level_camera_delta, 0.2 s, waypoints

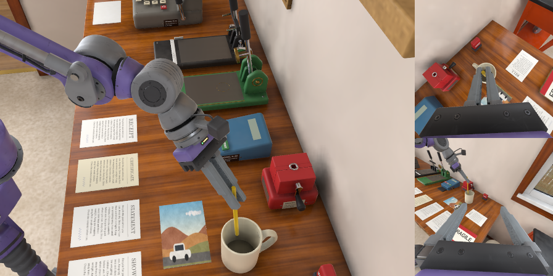R -204 451 23, 77 32 56, 62 -14 -77, 80. L 44 580 360, 52 77 -37, -58 -1 -82, 8. Camera 783, -1 76 65, 100 1 0

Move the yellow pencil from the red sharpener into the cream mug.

R500500500 L493538501498500496492
